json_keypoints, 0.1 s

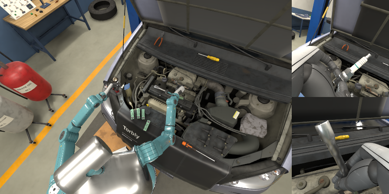R 515 -709 943, 79 -28 -54, -10 -94 33, 0, tips 8 43 124, 17 47 124, 6 45 62. L 535 -234 1168, -20 -86 -47, -96 26 -6, 2, tips 18 -34 106, 19 -57 108, 7 -45 63. Base. Camera -35 -241 2006, 46 -13 -88, -38 -92 -7
{"right": {"points": [419.9, -676.2, 1008.0, 516.0, -700.1, 939.4, 513.9, -718.9, 945.9], "thumb": [7.7, 43.1, 124.3], "index": [17.4, 46.7, 124.1], "middle": [6.3, 45.0, 62.1]}, "left": {"points": [559.6, -130.5, 1223.8, 524.9, -231.1, 1167.3, 545.8, -236.7, 1168.6], "thumb": [18.2, -34.3, 105.8], "index": [19.0, -57.3, 107.6], "middle": [6.6, -44.6, 63.2]}, "base": [0.0, 0.0, 0.000]}

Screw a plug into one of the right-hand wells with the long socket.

{"right": {"points": [424.4, -677.6, 1009.3, 519.3, -701.3, 939.2, 517.3, -720.1, 945.7], "thumb": [13.0, 56.4, 120.4], "index": [19.0, 38.1, 120.7], "middle": [6.4, 44.9, 62.8]}, "left": {"points": [559.1, -130.3, 1223.9, 525.2, -231.1, 1167.5, 544.4, -236.4, 1168.8], "thumb": [18.8, -40.3, 102.8], "index": [19.6, -51.8, 104.9], "middle": [6.6, -44.7, 63.2]}}
